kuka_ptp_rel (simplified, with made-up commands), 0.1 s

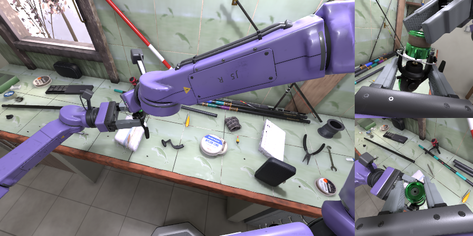R joints 150 14 55 117 69 39 76, 494 65 328, 68 39 -62, 50 -87 0, 41. L joints 51 54 121 100 140 64 -105, 491 69 253, -6 -100 0, -100 6 1, 62. Torso joints 705. Base. Head -9 50. Camera 126 -11 656, 63 -10 -77, -15 -99 0

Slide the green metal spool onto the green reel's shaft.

R: PTP_REL {A1 -0.20, A2 -0.20, A3 -0.03, A4 -0.22, A5 -0.16, A6 -0.05, A7 0.13}
R: GRIP(35.1)
L: GRIP(51.9)
